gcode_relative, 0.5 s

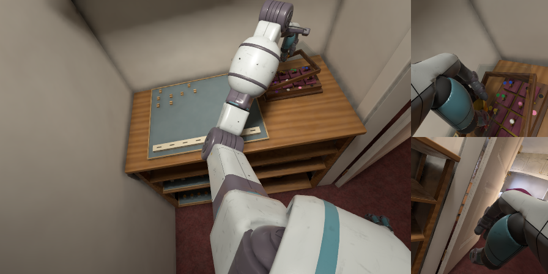R 428 -70 623, 56 13 -82, 83 -17 53, 30, tips 21 33 154, 30 83 155, 6 83 154. L 829 441 996, 2 0 -100, -100 -1 -2, 17, tips 21 -35 153, 35 -72 154, 9 -73 154. Base. Camera 61 249 1604, 38 40 -83, 51 -84 -18

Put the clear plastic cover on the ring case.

T2 G91 G1 X24.3 Y-27.5 Z-40.6 A-0.1 B0.0 C-14.3 S2.2
